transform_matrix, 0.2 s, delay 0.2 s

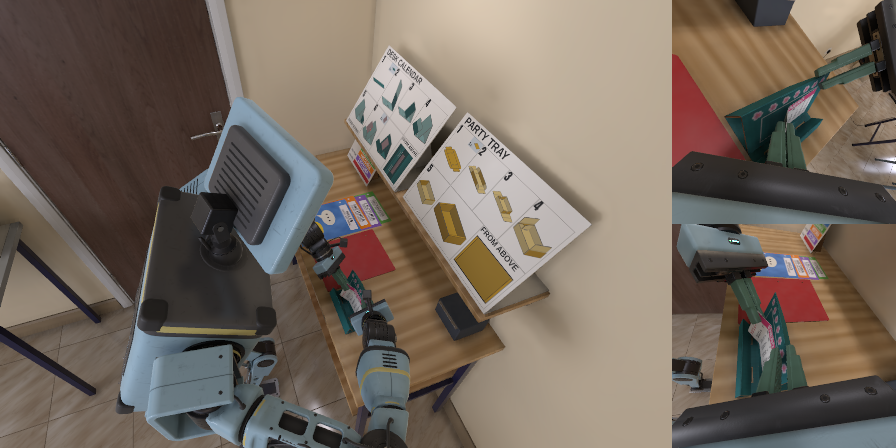R 459 17 112, 11 80 -60, 94 12 33, 9. L 414 106 83, 44 -59 -67, -62 -75 25, 0. Base. Camera 254 -512 1106, 13 65 -75, 98 -20 0
right matrix: -0.331 0.937 0.107 0.459 0.594 0.119 0.795 0.017 0.733 0.327 -0.596 0.112; gripper: 0.009
left matrix: 0.651 -0.616 0.444 0.414 -0.301 -0.746 -0.594 0.106 0.697 0.253 -0.671 0.083; gripper: 0.000
base: 0.000 0.000 0.000

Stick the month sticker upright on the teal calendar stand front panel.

right matrix: -0.329 0.939 0.104 0.458 0.599 0.122 0.791 0.016 0.730 0.322 -0.603 0.109
left matrix: 0.673 -0.562 0.481 0.418 -0.272 -0.793 -0.545 0.107 0.688 0.236 -0.687 0.082
